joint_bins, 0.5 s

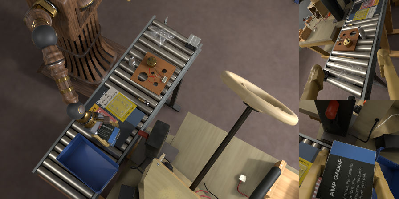R joints 146 23 -31 81 -132 35 -75, 569 -542 984, 64 3 -76, 4 -100 -1, 75. L joints 148 65 43 146 74 21 18, 372 109 1010, 49 -72 -49, -87 -37 -31, 100. Torso joints 286. Camera 829 -804 2469, -12 31 -95, 89 45 4

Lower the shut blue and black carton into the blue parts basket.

105 155 105 67 122 154 159 182 128 128 128 128 127 128 128 255 128
